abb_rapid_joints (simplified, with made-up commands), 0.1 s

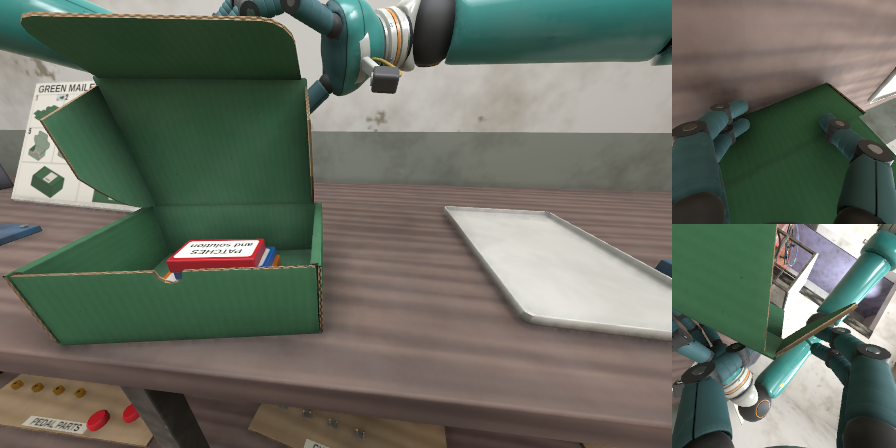R joints 87 41 -59 78 -31 63 70, 466 87 223, -39 89 -26, -60 -3 80, 60, tips 0 -38 146, 12 39 146, -12 38 147. L joints 94 47 -81 62 -52 88 -70, 513 129 53, -42 -39 -82, -7 -89 46, 79, tips 0 48 146, 12 -47 147, -12 -47 147. Torso joints 455. Base. Head 0 25. Camera 198 0 182, 91 0 -42, 0 -100 0
T_ROB_R: MoveAbsJ [86.7,41.0,-59.4,78.1,-30.6,63.4,69.7], v10, fine, tool0;
T_ROB_R: g_MoveTo 59.7;
T_ROB_R: Set_thumb [0.0,-38.2,145.6];
T_ROB_R: Set_index [11.5,39.3,146.5];
T_ROB_R: Set_middle [-11.5,37.9,146.9];
T_ROB_L: MoveAbsJ [93.5,47.3,-80.8,61.6,-52.3,88.4,-69.8], v10, fine, tool0;
T_ROB_L: g_MoveTo 78.8;
T_ROB_L: Set_thumb [0.0,48.5,145.7];
T_ROB_L: Set_index [11.5,-47.4,146.9];
T_ROB_L: Set_middle [-11.5,-47.4,146.5];
Set_torso [455.2];
Set_base [0.0,0.0,0.0];
Set_head [0.0,25.1];

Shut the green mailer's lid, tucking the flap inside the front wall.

T_ROB_R: MoveAbsJ [85.4,44.7,-59.3,87.6,-35.4,56.9,66.7], v400, fine, tool0;
T_ROB_R: g_MoveTo 61.0;
T_ROB_R: Set_thumb [0.0,-39.6,145.5];
T_ROB_R: Set_index [11.5,38.6,146.4];
T_ROB_R: Set_middle [-11.5,38.6,146.8];
T_ROB_L: MoveAbsJ [93.1,48.3,-80.7,64.1,-52.4,87.3,-68.7], v100, fine, tool0;
T_ROB_L: g_MoveTo 79.4;
T_ROB_L: Set_thumb [0.0,48.5,145.6];
T_ROB_L: Set_index [11.5,-47.0,146.9];
T_ROB_L: Set_middle [-11.5,-46.9,146.5];
Set_base [-0.1,0.1,0.0];
